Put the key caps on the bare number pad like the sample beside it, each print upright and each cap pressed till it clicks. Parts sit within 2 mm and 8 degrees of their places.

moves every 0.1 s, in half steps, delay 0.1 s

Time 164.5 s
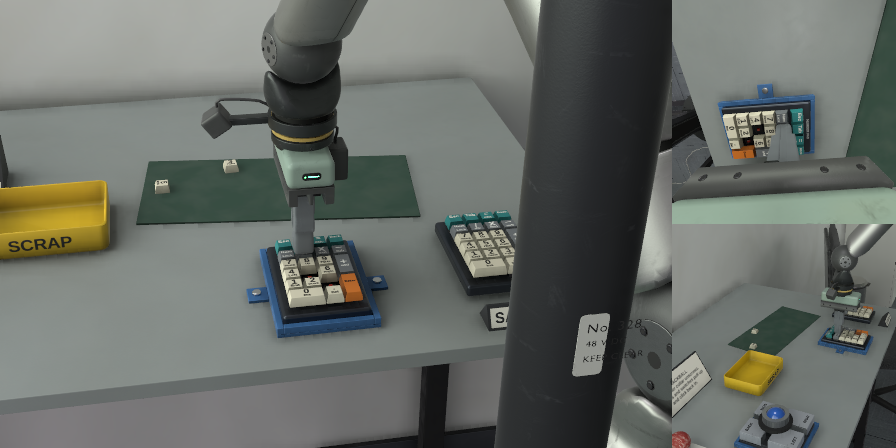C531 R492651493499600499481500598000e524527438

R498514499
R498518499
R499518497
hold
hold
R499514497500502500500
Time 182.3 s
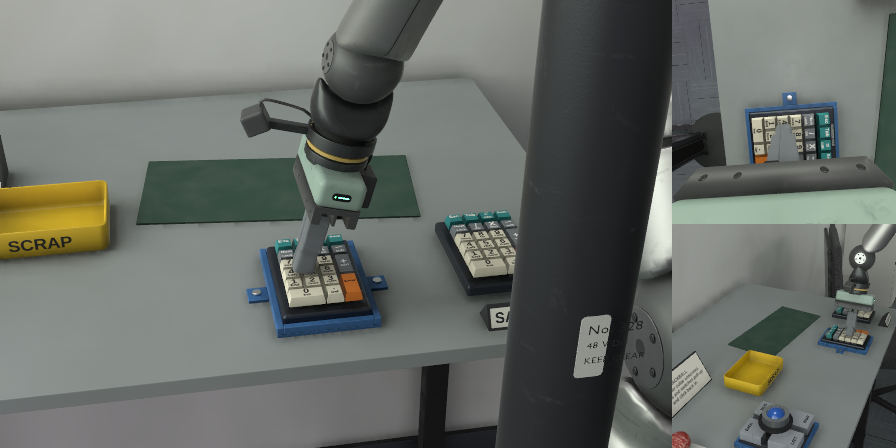C531 R491651483474596495481500598000e539523440

R516412491503500486540
R529404486505500476540
R537410482505500470540
R530430484504500474540
R523454490504500480521
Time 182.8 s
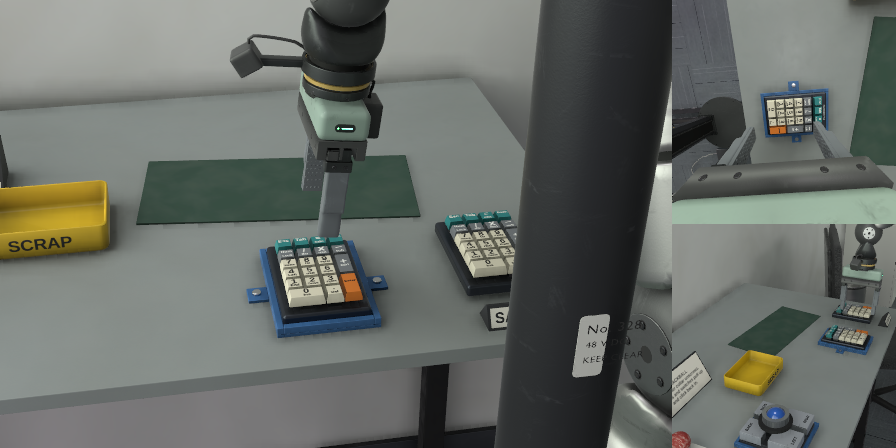C531 R497630480491600498481500598089e538511422

R512478496
R505492498500500496500
R502500501
hold
hold
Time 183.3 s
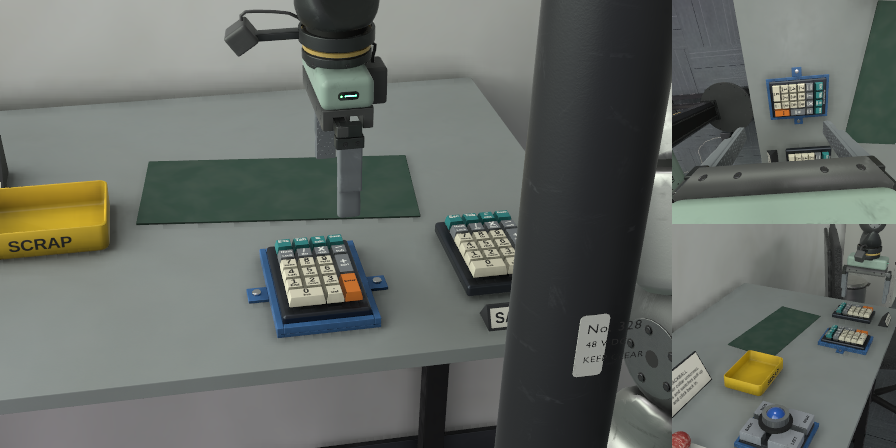C531 R500623478500600500481500598110e537509417

hold
hold
hold
hold
hold
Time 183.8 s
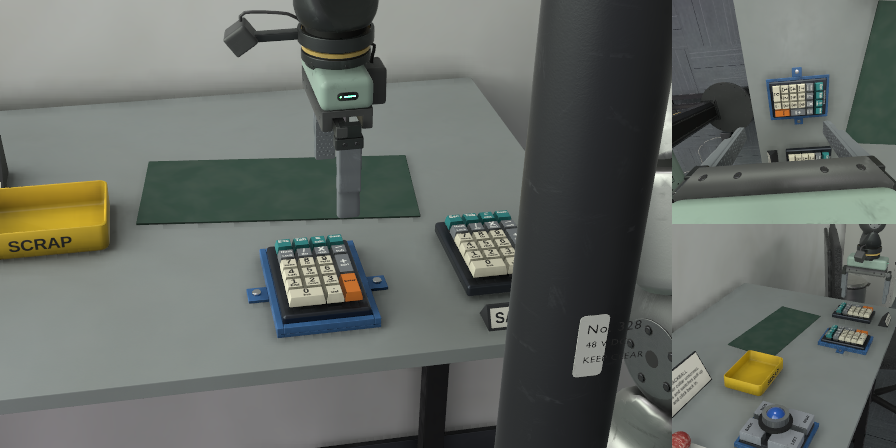C531 R500623478500600500481500598110e537509417

hold
hold
hold
hold
hold
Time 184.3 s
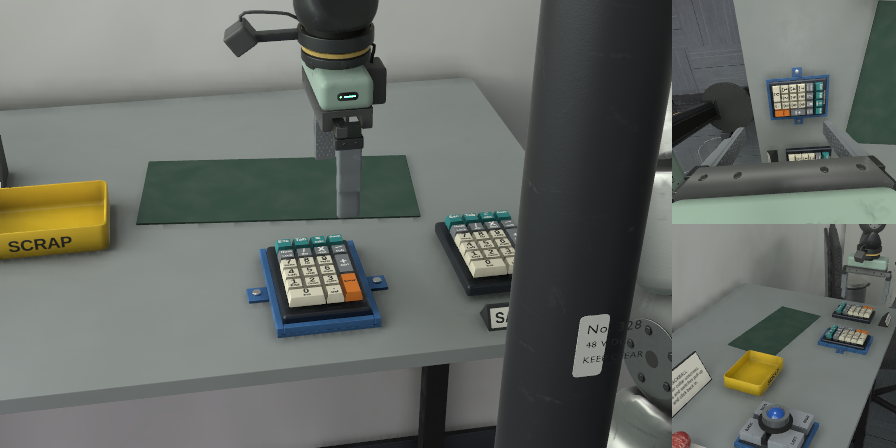C531 R500623478500600500481500598110e537509417

done
